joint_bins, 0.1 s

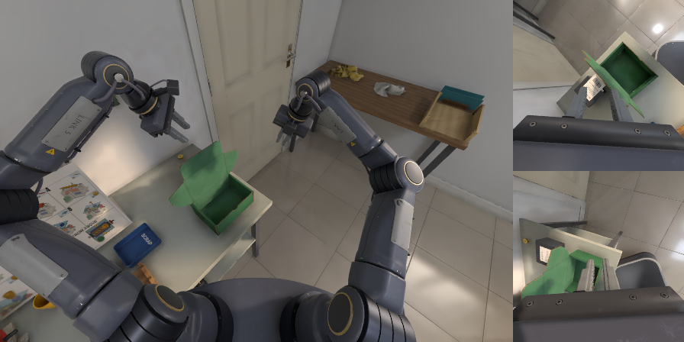R joints 22 71 97 72 95 -100 71, 582 -90 1093, 17 25 -95, -35 -89 -29, 13. L joints 51 46 100 84 123 -88 -54, 510 212 1186, 29 -34 -89, -95 -2 -31, 37. Torso joints 548. Base. Camera 52 -1 1558, 64 0 -77, 0 -100 0

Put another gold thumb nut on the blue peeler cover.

128 128 128 128 128 128 128 31 128 128 128 128 128 128 128 85 128 130 126 128
